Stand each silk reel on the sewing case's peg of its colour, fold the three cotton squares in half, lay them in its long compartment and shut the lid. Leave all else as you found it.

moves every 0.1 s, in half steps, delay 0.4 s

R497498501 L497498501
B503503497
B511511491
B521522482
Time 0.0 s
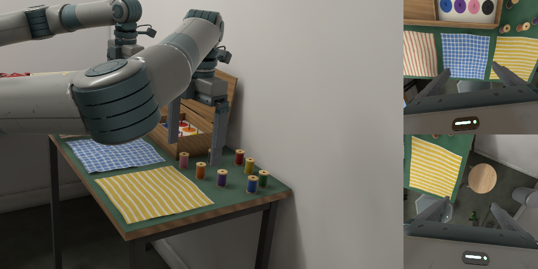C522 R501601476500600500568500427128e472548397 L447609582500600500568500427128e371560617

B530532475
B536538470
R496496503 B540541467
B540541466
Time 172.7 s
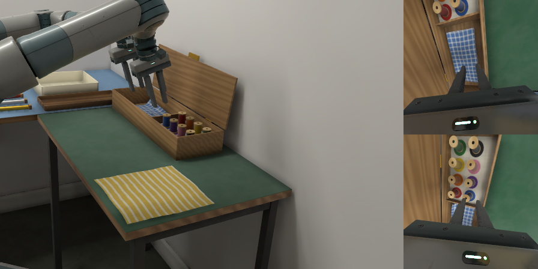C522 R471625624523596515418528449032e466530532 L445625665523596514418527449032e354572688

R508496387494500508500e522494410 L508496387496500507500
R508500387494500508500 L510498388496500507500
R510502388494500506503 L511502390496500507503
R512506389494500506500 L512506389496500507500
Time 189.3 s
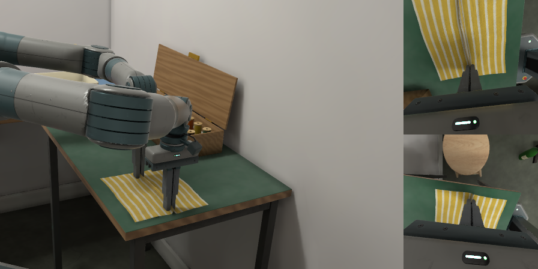C522 R489655506500600500415500448002e468564427 L463655547500600500415500448002e417588618

R497458500 L499458501
R497454500e497484500 L497454500
R499450501e497482500 L497450500
R497450500e496480498 L496450501
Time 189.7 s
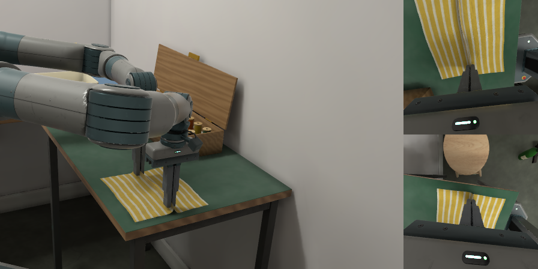C522 R489651506500600500415500447002e467563426 L463651547500600500415500448002e418586618

R497450500 L496450501
R497450500 L497450500
R499450501 L499450501
R499450501 L497450500
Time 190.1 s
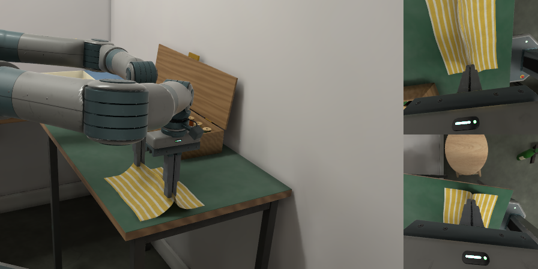C522 R489643506500600500415500448002e466560425 L463643547500600500415500448002e418581618

R497450500e500492503 L499450501e502466496
R496450501e497484500 L497452500
R496452501e497482500 L496450501
R496452504e498480504 L496452504e499458501
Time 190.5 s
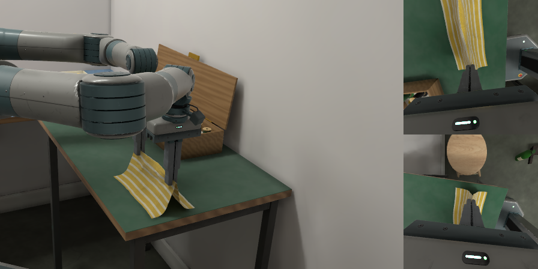C522 R489634506500600500415500448002e465557424 L463634547500600500415500448002e418576618

R493456513 L491456514e493448513
R488460522 L487462524e490454521
R481472535500500497500 L481472535e488476531
R476484545 L478484543e483492543
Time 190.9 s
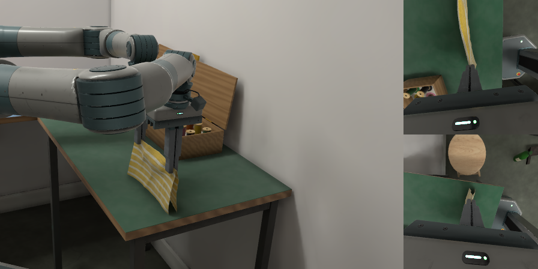C522 R488626506500600500415500447002e465554424 L463626547500600500415500448002e418569618

R473492553 L473492553501500499500
R470498559501500499500 L470498559
R469500563 L467500562501500499500
R466500566 L466500566
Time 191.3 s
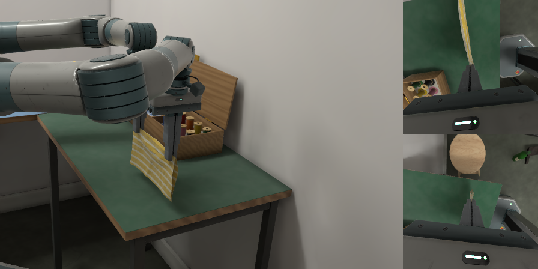C522 R486620510501600500415501448002e466550429 L461620551500600500415501447002e416563624

R465498567501500499500 L466498569501500499500
R464498570503500497500e521474563 L466498569
R466498569 L466498569501500499500
R466498569 L466500569501500499500
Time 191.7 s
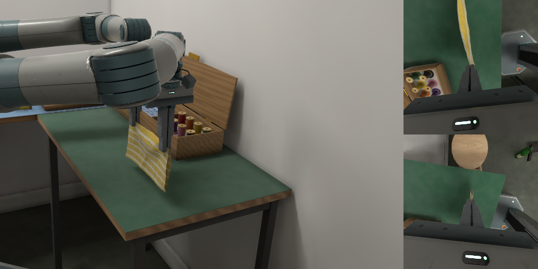C522 R482619521502600500415501448002e471547438 L456619562502600501415502448002e411563635

R466498569501500499500 L464500570
R466500569 L466500569501500499500e456500561
R466500569503500497500 L465498567501500499500
R466498569 L465498567
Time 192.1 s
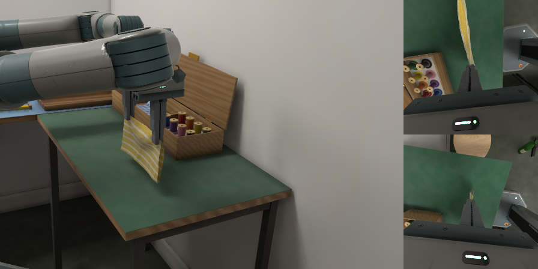C522 R476619533503600501415503448002e475542449 L451619574503600501415503448002e404564646

R465498567e510482574 L465500567501500499500
R465498567501500499500e507482577 L466500569
R466498569e505484578 L466498569501500499500
R466498569503500497500e504488576 L464498570503500497500
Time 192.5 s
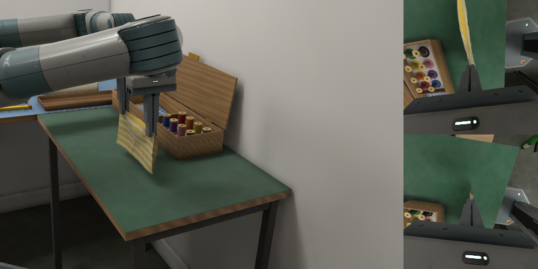C522 R470620545504600502415504448002e478539463 L445620586504600502415504448002e396564657

R466498569e502490578 L466498569
R466498569e500490578 L466500569
R466498569501498499500 L466498569501500499500
R465500567503500497500 L466500569
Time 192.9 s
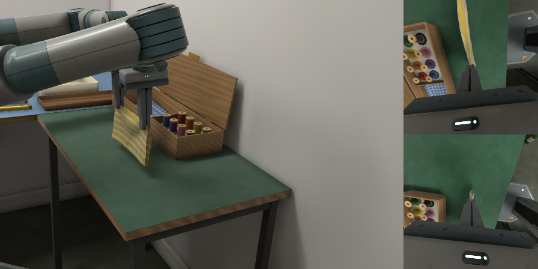C522 R464620558505600502415505448002e479535476 L439620599505600503415505448002e387565667

R465500567 L465498567501500499500
R465500567 L466500566501500499500
R467498567501500499500 L466500566
R467498567e486496577 L467500567501500499500
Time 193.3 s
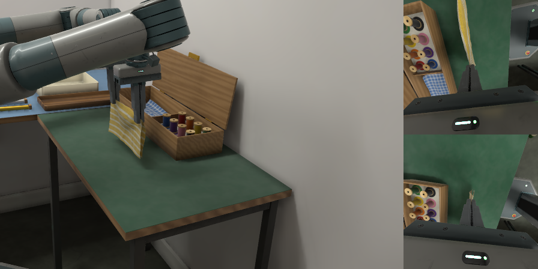C522 R459620570506600503415507447002e478533490 L433620611506600504415507448002e376566676

R467500567503500497500e481492576 L467498567503500497500
R466500566 L466498566
R466498566503500497500 L466498566
R466498566 L467498567501500499500
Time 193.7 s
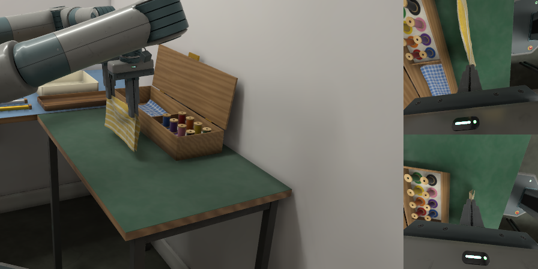C522 R453620583507600504415508448002e476532504 L427620624507600504415508448002e364568683

R467498567503498497500 L467498567e432502524
R467500567 L467498567503500497500
R469500566503500497500 L467498564
R467500564 L467498564
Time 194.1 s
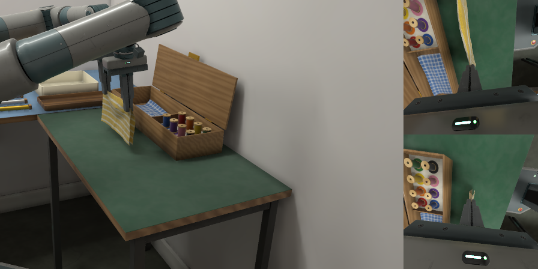C522 R447620595508600505415509448002e472531518 L421620636508600505415510448002e352569688

R467498564 L467498564501500499500
R469498563503500497500 L469498563
R470498559e466504560 L470500559503498497500
R472498555e466502554 L472500555
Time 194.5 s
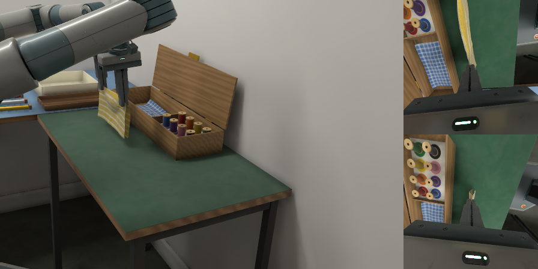C522 R441620607509599505415511448002e467532530 L415620649510599506415511448002e339569692

R475498549 L475498549
R478498543 L478498543501500499500
R481500538501500499500 L481498538
R484500532 L484498532
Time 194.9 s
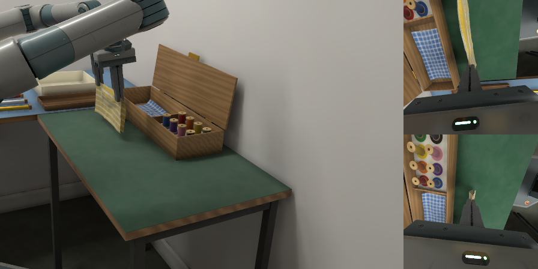C522 R435620619511599506415512448002e462532541 L410621660511599506416512448002e328571694

R485498525 L487496524
R490498518501500499500 L490496518501500499500
R493498513 L493498513
R494498511 L494498511
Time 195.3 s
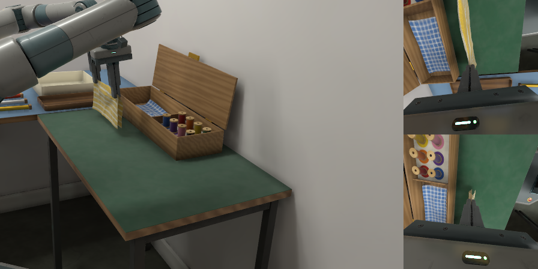C522 R432620627511599506416513448002e457533548 L406621669511599507416513448002e321571695

R497498506501500499500
hold
hold
hold
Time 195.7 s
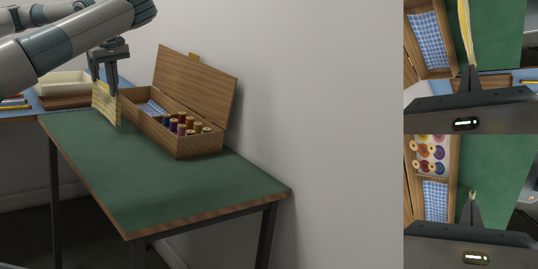C522 R430620631512599507416513448002e455534551 L404621672512599507416514448002e318572695

hold
hold
R503498500 L503498500
R506498503501500499500 L508498503501500499500
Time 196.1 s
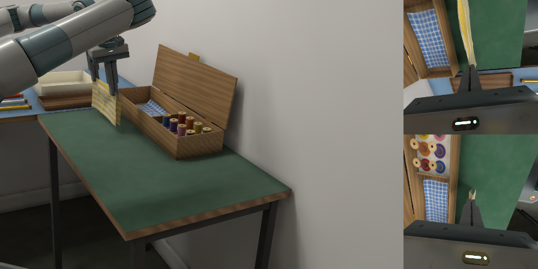C522 R430620632512599507416514448002e455534551 L404621673512599507416514448002e318572695

R514500506503500497500 L515498507503500497500
R521500510504500496500 L521500510503500494500
R529500516504500493500 L528500515504500493500
R535500519504500493500 L535500519506500492500e516498499
R539502524506500492500 L541500522506500492500
R547502527507500490500 L545500526507500490500
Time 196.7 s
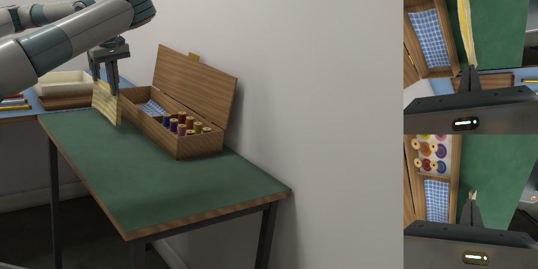C522 R431621633513599508416515448002e455534551 L406621674513599508416515448002e319572695

R552502528507500487500 L549502528506500489500
R552500528507500487500 L550502529507500487500
R546502528506500489500 L549502528506500489500
R543504525506500492500 L545504526507500490500
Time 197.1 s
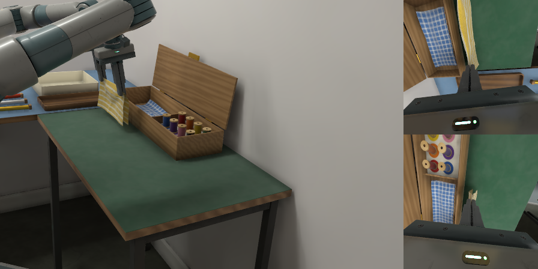C522 R438621637517598511417520449002e455535552 L412621678517598511417520448002e322572695

R541508522506500492500 L541508522506500492500
R539510521506500492500 L536510521506500492500
R535514519504500493500 L534512518504500493500
R532514519504500493500 L532514519504500493500
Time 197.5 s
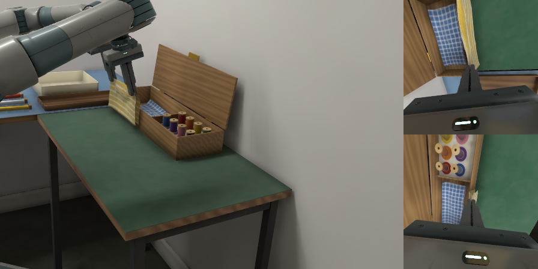C522 R447622643524596514418528449002e454537554 L421622684524596514418527449002e325573694

R531516518 L534516518
R531518518504500496500 L531518518504500496500
R531520515504500496500 L531520518504500496500
R531520515504500496500 L529520516503500494500
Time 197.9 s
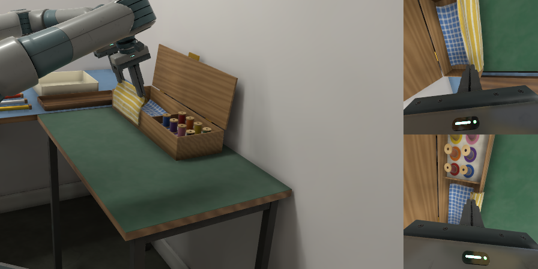C522 R454624647528595517419532450002e454540555 L428624688528595517420532450002e328575694

R527520513 L528518515e517506498
R525520515502500496500 L525518512503500497500
R522520512 L522518512503500497500
R522518512 L522518512
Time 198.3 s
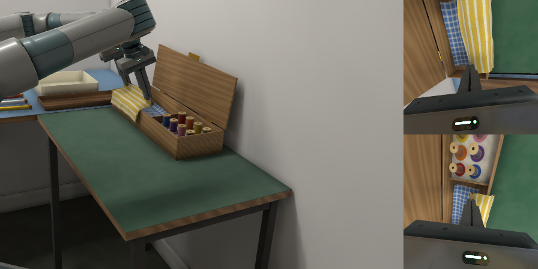C522 R459628650530594518420535451002e454544557 L434628692530594519420535451002e331578694

R521520510 L521520510
R521522510 L521520510
R521520510 L521520510
R520520509 L520520512
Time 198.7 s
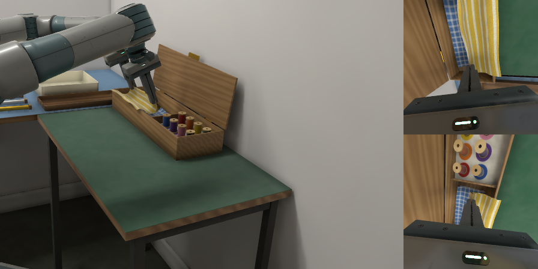C522 R464632653532593519421537451002e454548559 L439632695532593520421537451002e334579693

R518518507 L520518509
R517516509 L517516509
R515514507 L515514507
R514514506 L513512507
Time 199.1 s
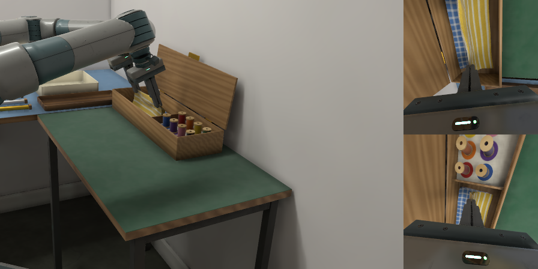C522 R468636656532593519421537451002e454553560 L443636697532593519421537451002e337581693

R513512505 L513510505
R514510506 L513510505
R514510506 L514510506
R514510506 L514510506
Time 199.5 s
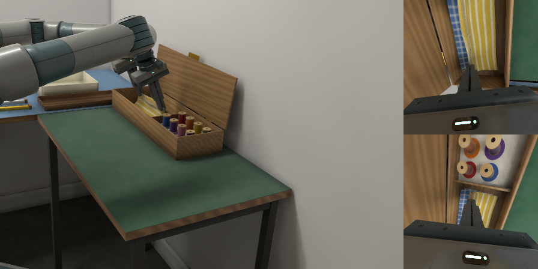C522 R471640658532593519421537451002e453556562 L446640699532593520421537451002e340582692

R513510505 L513510507
R513510505 L511510506
R510508504 L510508504
R508506503 L508504503
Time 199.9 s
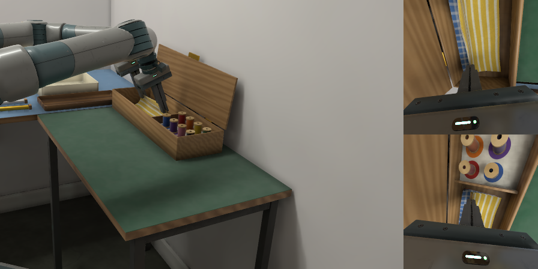C522 R474642659532593519421537451002e452559563 L448642700532593520421538451002e342583691

hold
L501498499
hold
hold
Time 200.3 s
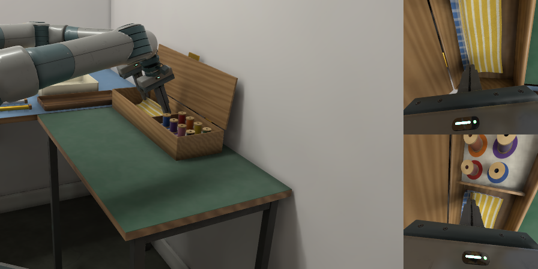C522 R476644661532593519421537451002e452562564 L450645702532593520421537451002e344584691

hold
R499498499500500500514 L500498497500500500514
hold
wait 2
R500494497 L499494499
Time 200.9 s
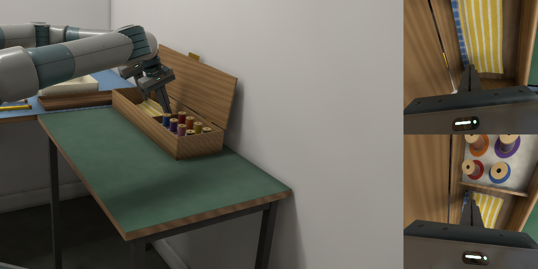C522 R477645661532593519421537451002e452562565 L451645702532593520421538451002e344584691

R500490497 L501490499
R503486497 L503486500
R504484499 L504484499
R504484499 L503482500
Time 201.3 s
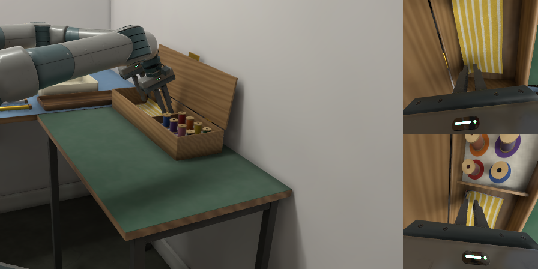C522 R476645661532593519421537451016e451562565 L451645702532593520421537451016e344584691

R503484500 L503482500
R499480499 L500480500
R497476497 L497478497
R494472494 L494472494
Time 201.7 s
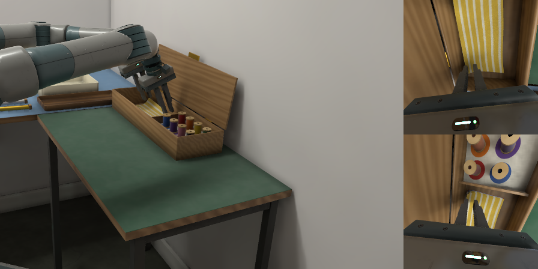C522 R477643661532593519421537451016e451561565 L452643702532593520421538451016e345584690

R493468493e497482497 L493466493
R490464490501500501503e500476494 L490464490500500500503
R486464486 L486464488
R481466483499500501503 L481466483499500501503
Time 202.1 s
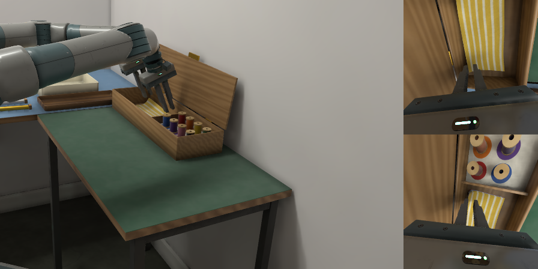C522 R477640662532593519421537451016e451559565 L452640703532593519421537451016e345582691

R476466478 L476466478
R474468475499500501500 L474466475498500504500
R472468474500500503500 L472468474
R474474475498500504504 L475472477498500504504
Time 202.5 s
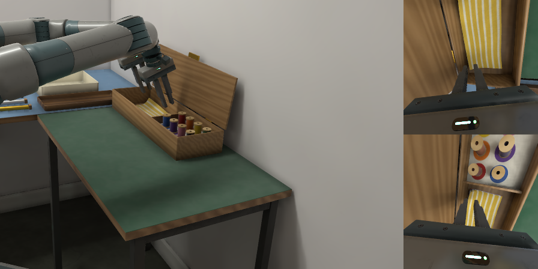C522 R475634660532593519421537451022e452554563 L450634701532593519421537451022e343579691

R479476478 L478478480
R483482483 L482482484
R488488487499500501500 L488486487
R492492491
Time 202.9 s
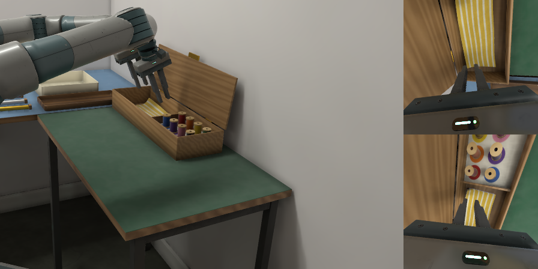C522 R471628656531593519421536451026e453548559 L445628697530593519420536451026e340577692

L497494494
hold
hold
R499496490500498500500 L499494496500498500500
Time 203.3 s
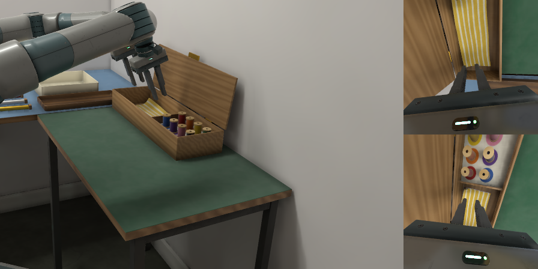C522 R468626654530594518420535451026e454546558 L442626695530594518420535451026e339576692

R498494483500496500503 L499490496499496499505
R499492470499494499500 L499482493497492497500e506490500
R501492460499492499500 L499476490497488497505
R501492446496488498500 L499470487496484496500
R501490435496486498504 L500466486494480494506
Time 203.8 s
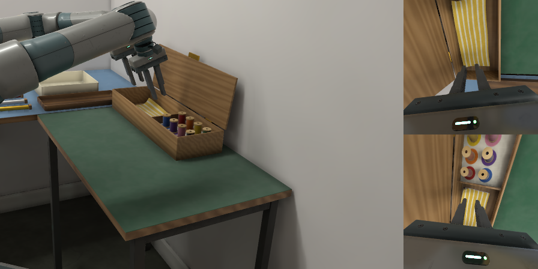C522 R468626653529594518420534450027e455545557 L442625695529594518421535450026e339576692

R500486422494484497500 L500456483495476491500
R499484412494482497500 L502450482493474490507
R499484409493480496500 L502446479492470488500
R501486411492480497505 L503444477490468490506
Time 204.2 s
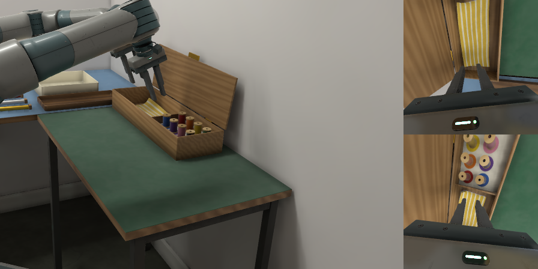C522 R468624646529594518424534445033e459541549 L442621693530594518426535443042e339573692

R501488411492480497500e527476433 L508444476490468490500
R501486411493480498503e524474430 L512446475490468490506
R501488408493480498500 L518450475490466490500
R502488407493478498503 L520450472489466488505
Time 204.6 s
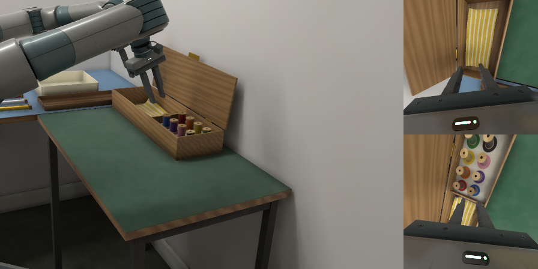C522 R468622631530594519432534435038e466536536 L443613691533592519439537430055e339571692

R504490405490478498500 L526450472490466487500
R505490404490476498503 L529454470489466488505
R505492407489476500500 L535456470489466488500e539476485
R506494411490476501503 L538456467488468487504e543480484
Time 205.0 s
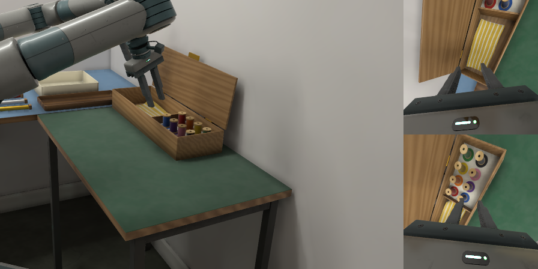C522 R468620615529594519441533426044e471531522 L445604686535592521458535416066e343567691

R506496417492478500500 L540458467488468487500e546478481
R505494421492478500503 L540460467488466487504e546486481
R505496424492480500500 L540460467488466487500
R505494424492480500500 L539458468488466487504
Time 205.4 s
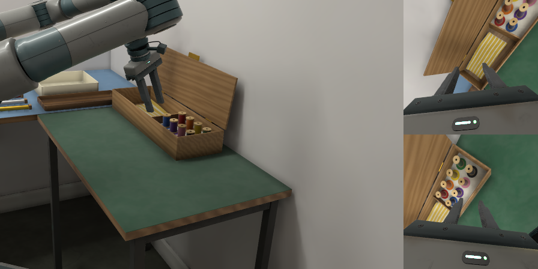C522 R469619598527595517454529416050e474529507 L451596682537590522479531407075e350563689

R505496424492480500500 L539460468488466487500
R504496427492480500506e503502431 L540460470489466488505
R503496431492480500500e500502436 L539462471489470488500
R503496436492482500500e500504442 L537464473490472487500
